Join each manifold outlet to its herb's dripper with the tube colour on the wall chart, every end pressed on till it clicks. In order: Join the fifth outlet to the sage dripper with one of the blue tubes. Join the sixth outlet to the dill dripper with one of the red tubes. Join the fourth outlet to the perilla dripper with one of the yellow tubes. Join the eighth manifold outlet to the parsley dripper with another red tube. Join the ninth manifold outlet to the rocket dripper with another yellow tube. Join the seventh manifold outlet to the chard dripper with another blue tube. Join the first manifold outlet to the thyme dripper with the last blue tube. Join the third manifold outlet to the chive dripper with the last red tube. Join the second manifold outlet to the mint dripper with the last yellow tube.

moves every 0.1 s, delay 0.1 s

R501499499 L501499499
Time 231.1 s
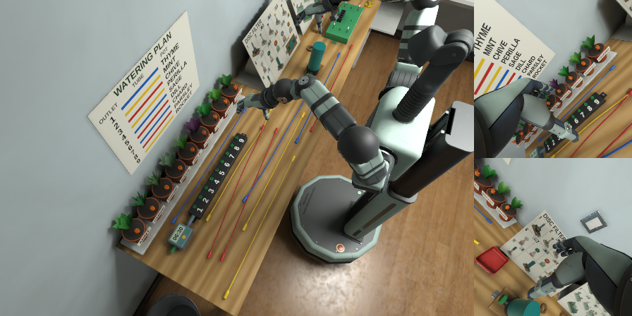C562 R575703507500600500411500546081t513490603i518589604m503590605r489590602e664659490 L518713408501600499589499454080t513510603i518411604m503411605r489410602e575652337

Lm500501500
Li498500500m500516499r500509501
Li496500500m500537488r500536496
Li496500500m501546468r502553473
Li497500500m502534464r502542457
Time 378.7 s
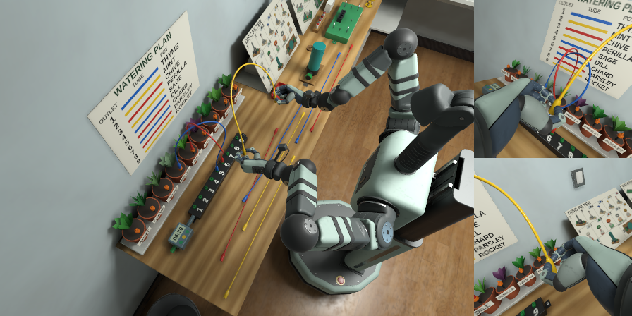C562 R538729437408534479478499597002t518528591i515547592m506538552r491536546e627659431 L508730378464534587592501539003t516473591i515453592m506462553r492464547e542682294

B488489546
Rt498509495i502491495 B485486558
B483485564
B482485564
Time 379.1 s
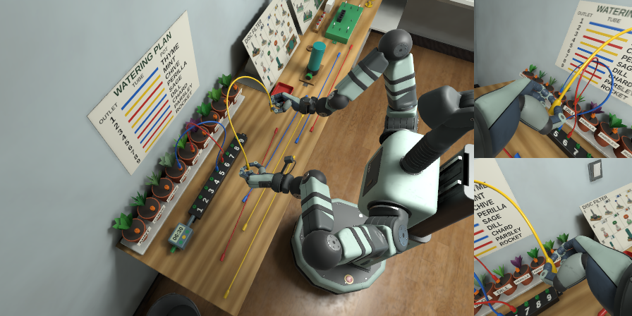C562 R533729424412534467464499593002t517528591i516547592m506538552r491536546e623659430 L511729361452534581586501551003t516473591i515453592m506462553r492464547e554682284

B485487558
B488490546
B493494528
hold
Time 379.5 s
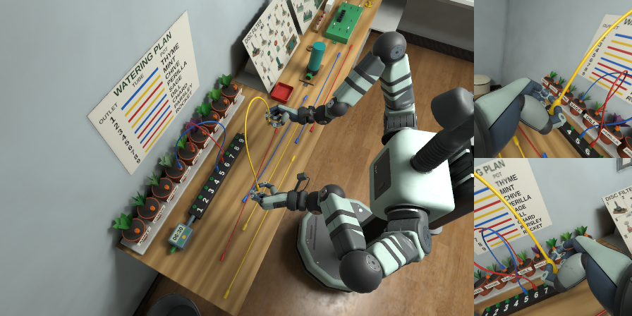C562 R530729408418534454451499587002t515528590i517547592m506538552r491536546e617659427 L518729343440534572577501563003t516473591i515453592m506462553r492464547e574683272

hold
hold
hold
hold
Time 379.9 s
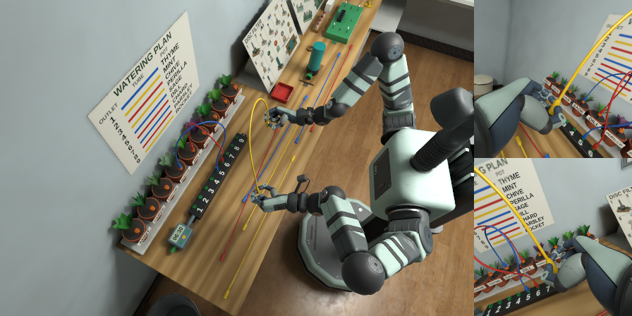C562 R529729407419534453450500587002t515528590i517547592m506538552r491536546e616659427 L518730342440535572577501564003t516473591i515453592m506462553r492464547e576683271

hold
hold
hold
R495501503500501501500t501511494i501489493 L497503502500499501500t499495498i501505497
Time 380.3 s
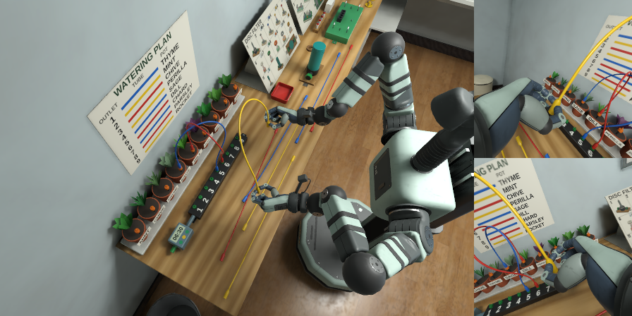C562 R530729407419534453450499587002t515528590i517547592m506538552r491536546e617659427 L518729342440534572577501564003t516473591i515453592m506462553r492464547e576682271

R490503507499503501500t502514492i502486490 L494508504501498502500t499493497i501506496
R482506512499505502500t502515492i502485490 L489513507502496502500t500493497
R474507516498506503500t502516491i503484490 L484518509503495503500t501492497i502508496
R467509520498508504500 L479523511503494505500
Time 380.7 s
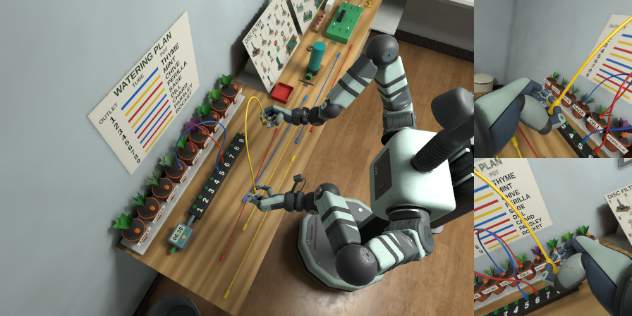C562 R524731411416532457454499589002t516528590i516547592m506538552r491536546e613661427 L515733344436532570574501567002t515472590i515453591m506462553r492464547e573684276

R463510523498509505500 L476528513503493505500e478519544
R461511524498510505500 L474530515503492505500e480521549
R460512525497510505500 L473530515504493506500e482527544
R461512520497509504500 L476528513503494505500t501492497i500508495
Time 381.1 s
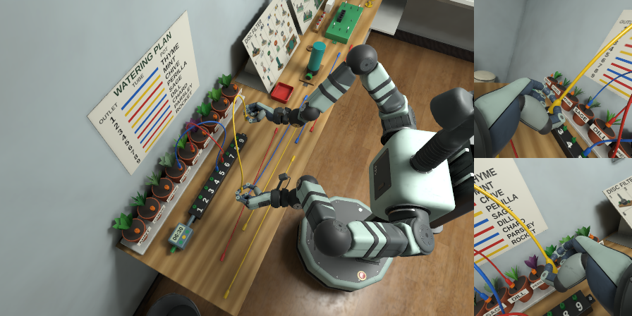C562 R507735421409525467466500594002t515528591i516547592m506538552r491536546e601670426 L503745349427524564567503574002t515472590i518453592m506462553r492464547e564691293

R463513513498507503500 L479526511502495503500t501490496i500510494
R466514504499504503500 L481525510501497502500t501491496i499509494r500499499
R469515498500502502500 L482525509t502493497i500508495
R471516495 L483524508t502492496
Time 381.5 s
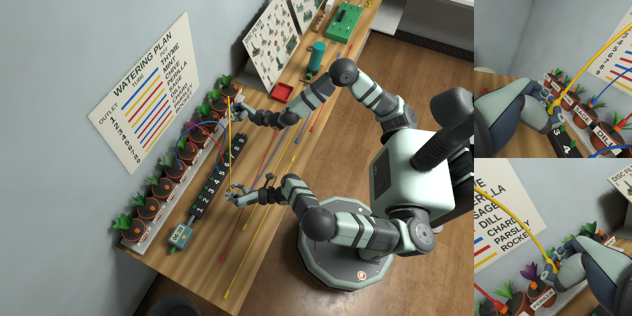C562 R491741426405520474474501597002t515528591i516547592m506538552r491536546e590681424 L493756354423518561562504578002t515472590i515453592m506462553r492464547e559701305

R473515493 L486521508t501490496i502510495
R479512494 L489516506t501489495i502511493
R486508495 L493511504t501490496i501510494
R494503497 L497504502t501493497i501507495m500500499
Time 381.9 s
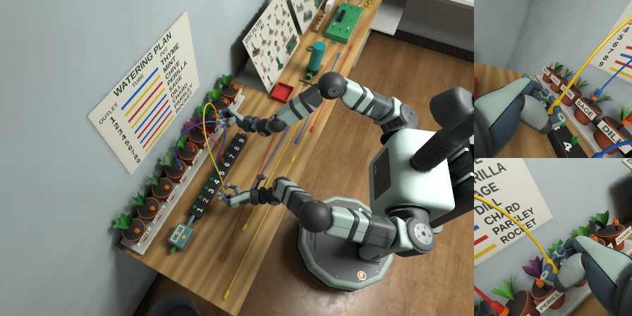C562 R480748424405520475475501597002t515528591i515547592m506538552r491536546e583692420 L487765357423518561562504578001t515472590i516453592m506462553r492463546e559706312

hold
R501499500 Li500508495
hold
hold
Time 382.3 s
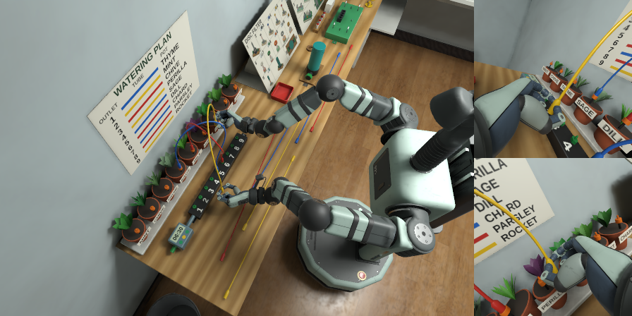C562 R479748423405520475475501597002t515528591i515547592m506538552r491536546e582694419 L487766357423519561563504578002t516472590i515453592m506462552r492463546e559706313

hold
hold
L502499499
hold
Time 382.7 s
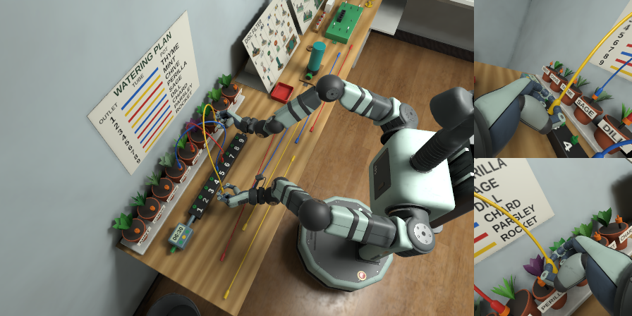C562 R479748423405520475475501597002t515528591i515547592m506538552r491536546e582694419 L486766357423519561563504578002t516472590i515453592m506462552r492463546e559706313

L501499499
hold
hold
hold
hold
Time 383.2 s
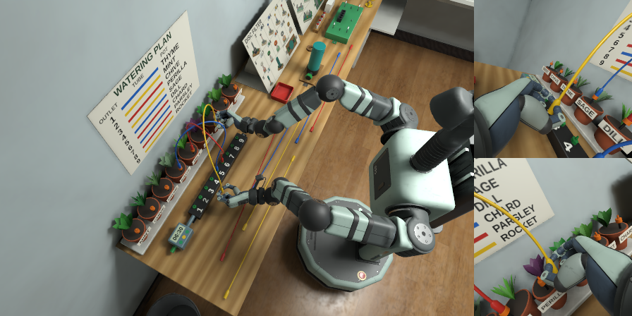C562 R479748423405520475475501597002t515528591i515547592m506538552r491536546e582694419 L486766357423519561563504578002t516472590i515453592m506462552r492463546e559706313

hold
R497499498
R493499497502500501500
R488500494503500502500
R484501493504500502500
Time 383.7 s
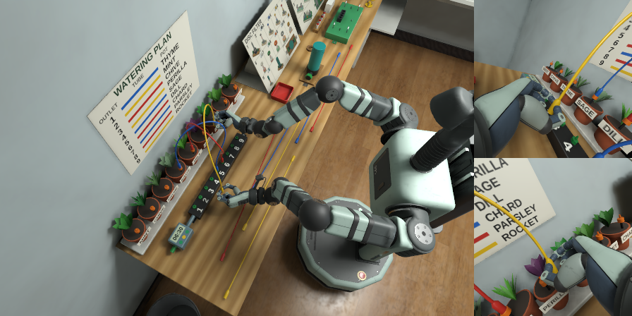C562 R478748423405520475475500597002t515528591i515547592m506538552r491536546e581695418 L486766357423519561563504578002t516472590i515453592m506462552r492463546e559706313

R481501492505500502500
R482500493505500502500
R486500494503500502500
R490500496502500502500
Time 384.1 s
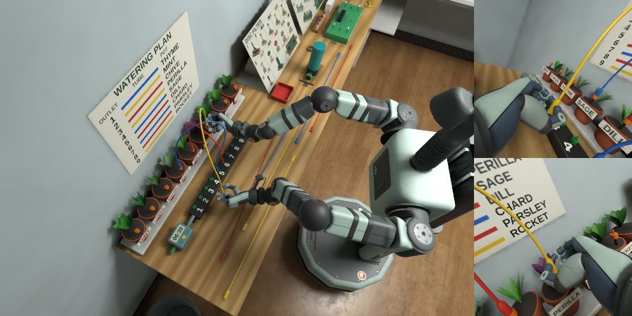C562 R470749420405519476475493596002t515528591i515547592m506538552r491536546e578703413 L486766357423519561563504578002t516472590i515453592m506462552r492463546e559706313

R496499498
R500499499t501516491i504484488
hold
hold
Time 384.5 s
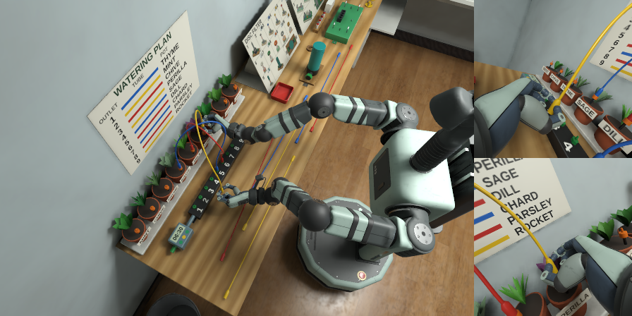C562 R467749419404518477475491596002t515528591i515547592m506538552r491536546e577707411 L486766357423519561563504578002t516472590i515453592m506462552r492463546e559706313

hold
Rt500512494i503487492
Rt500507497i502491495
hold
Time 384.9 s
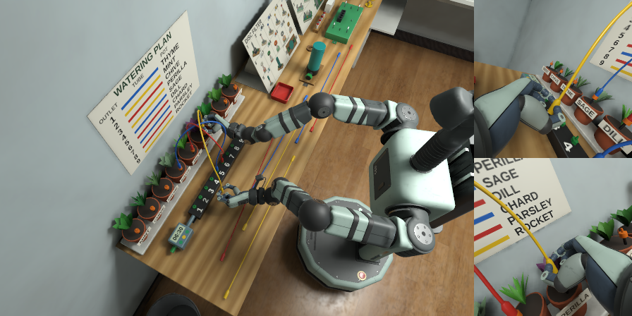C562 R467749419404518477475491596002t515528591i515547592m506538552r491536546e577707411 L486766357423519561563504578002t516472590i515453592m506462552r492463546e559706313

hold
hold
hold
Rt500508496
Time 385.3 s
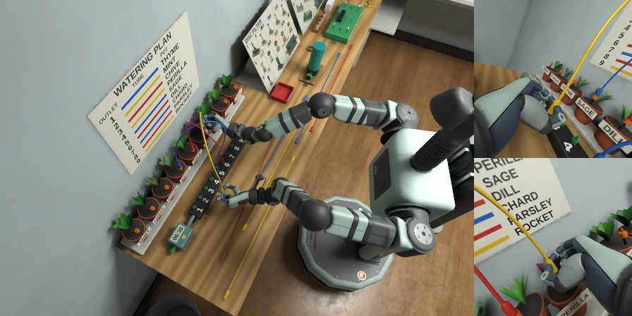C562 R467749419404518477475491596002t515528591i517547593m506538552r491536546e577707411 L486766357423519561563504578002t516472590i515453592m506462552r492463546e559706313

Ri501491494
Rt501509496
Ri500490493
hold
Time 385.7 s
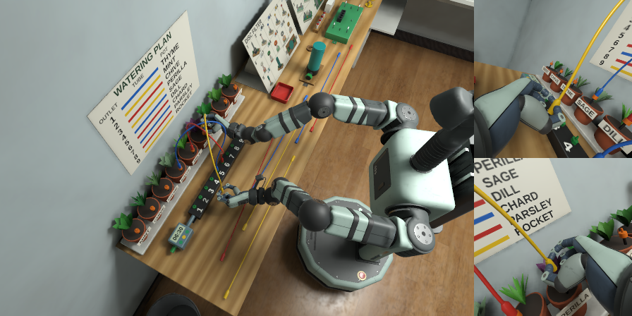C562 R467749419404518477475491596001t514528590i520546592m506538552r491536546e577707411 L486766357423519561563504578002t516472590i515453592m506462552r492463546e559706313

R501500500t502509496
R502503499
R502505499
R502505499
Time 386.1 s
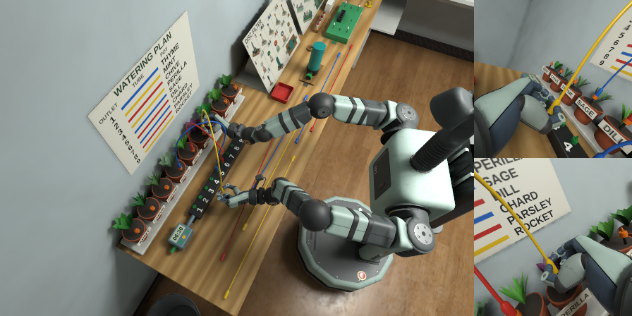C562 R467750419404518477475491596002t515528591i515547592m506538552r491536546e576707411 L486766357423519561563504578002t516472590i515453592m506462552r492463546e559706313

R501504500
R502504500
R502504500
R502504500
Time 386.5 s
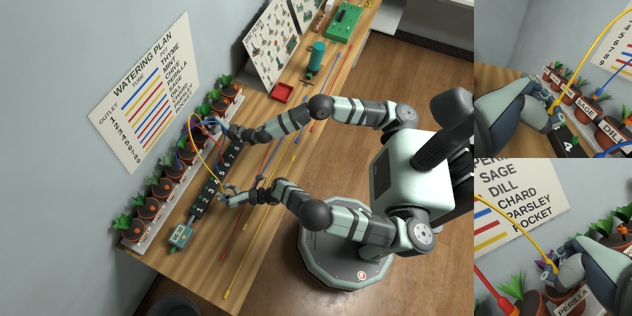C562 R467752418404518477475491596002t515528591i516547592m506538552r491536546e576709411 L486766357423519561563504578002t516472590i515453592m506462552r492463546e559706313

R502504500499500500500t501512494i502489492
Rt501514493i503487491
Rt501515492i503486490
Rt501516491i503485489
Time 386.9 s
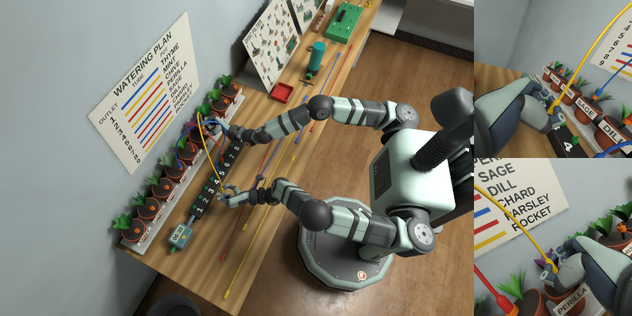C562 R467753418404517477475491596002t516528591i516547592m506538552r491536546e576710411 L487766357423519561563504578002t516472590i515453592m506462552r492463546e559706313

hold
hold
hold
hold
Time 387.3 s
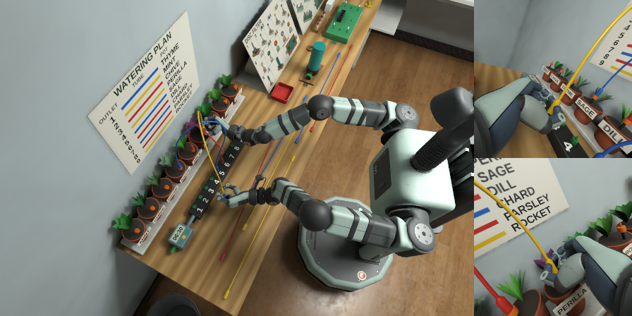C562 R467753419404517477475491596002t516528591i515547592m506538552r491536546e576710411 L486766357423519561563504578002t516472590i515453592m506462552r492463546e559706313

R502504499501500501500t501519488i504483487
R502506499503500503500t502522486i505480484
R502509499503500503500t502522485
R502511499502500502500
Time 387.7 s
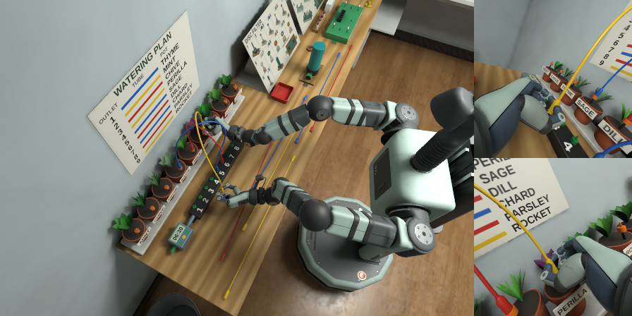C562 R467753419404515477475489596002t516528591i516547592m506538552r491536546e576711410 L487765357423519561563504578002t516472590i515453592m506462552r492463546e559706313

R502513499501500501500
R502514499
R502515499
R502515499
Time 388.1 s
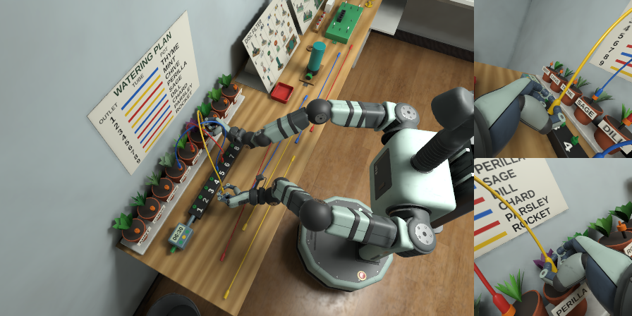C562 R467754419403512478476485596001t518529591i516547592m506538552r491536546e575714410 L487765357423518561563504578002t516472590i515453592m506462552r492463546e559706313

hold
hold
hold
R502509499
R502506499
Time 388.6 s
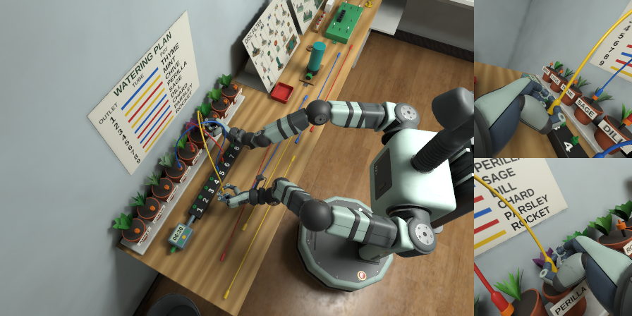C562 R467755419403512478476485596001t518529591i516547592m506538552r491536546e575715410 L487765357423518561563504578002t516472590i515453592m506462552r492463546e559706313

R502502500
R502500500
R501498500
R501497500t498522485i505479483
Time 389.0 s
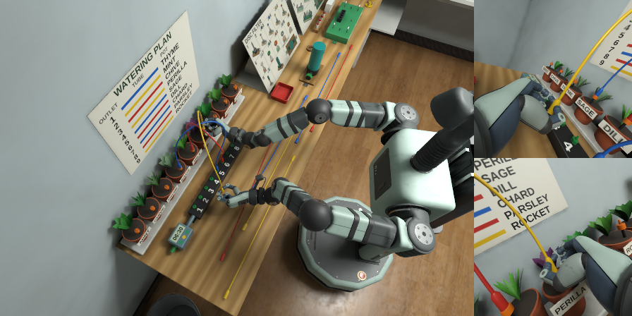C562 R467755419403513477476486596001t518529591i516547592m506538552r491536546e575714410 L486766357423519561563504578002t516472590i515453592m506462552r492463546e559706313

hold
Lt500493498
hold
hold
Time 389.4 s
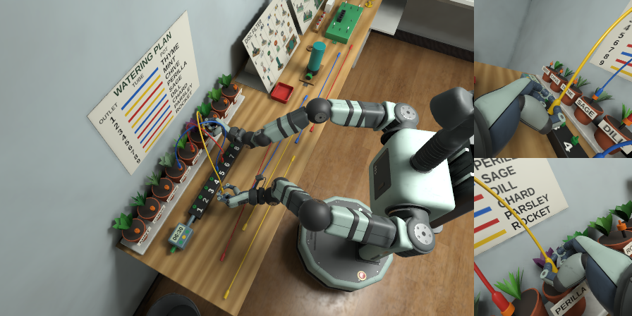C562 R467755419404513477476486596001t517529591i515547592m506538552r491536546e575713410 L486766357423519561563504578002t515472590i515453592m506462552r492463546e559706313

hold
Rt499512493i503488492 L501500501
R501499500t501500500i500499500 L501501502501500500500
R502500500t500499500i500501500 L501502504
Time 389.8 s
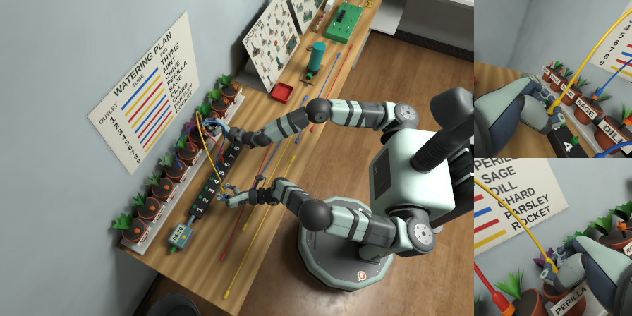C562 R467755419403513477476486596001t517529591i515547592m506538552r491536546e575713410 L486766357423519561563504578002t515472591i515453592m506462552r492463546e559706313

R503500500 L500503505
R508499501t500500499i500501500 L499504506501500500500
R516497503t500499500i500501500 L499504507
R524494505t500495500i499505500e505479507 L500504507501500501500
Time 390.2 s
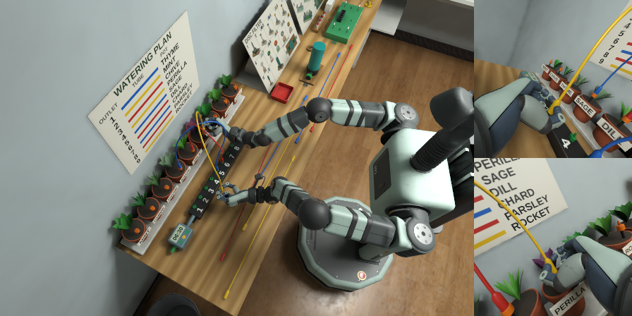C562 R468754419403513477476486596003t517527591i515548592m506538552r491536546e576712411 L486767359423518561563503578002t515472591i515453592m506462552r492463546e559708314

R529490506t499494500i499508500m500499504r500499504e507474508 L500504508502500501500
R533482507t498497499m500498506e510468510 L500505507
R534475506m500499507r500499504e513465513 L499504507
R532473505m500500505r500499504 L499504506501500500500
